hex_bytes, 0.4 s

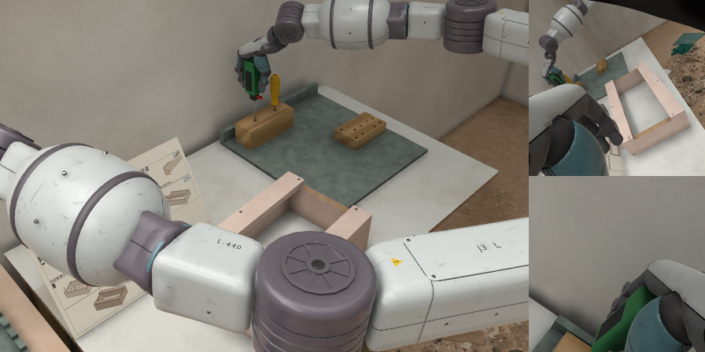R -27 865 1485, 0 100 1, -73 0 68, 35, tips 22 29 153, 34 85 155, 10 85 154. L -252 672 658, 0 100 0, -59 0 -81, 51, tips 21 -22 153, 30 -93 155, 6 -93 155. Base. Camera 1078, 0 63 77, 100 0 0

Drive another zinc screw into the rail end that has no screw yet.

66260755D817807758D44800800800800800800800800800800800800800800800923800800800800800800800800800800800800
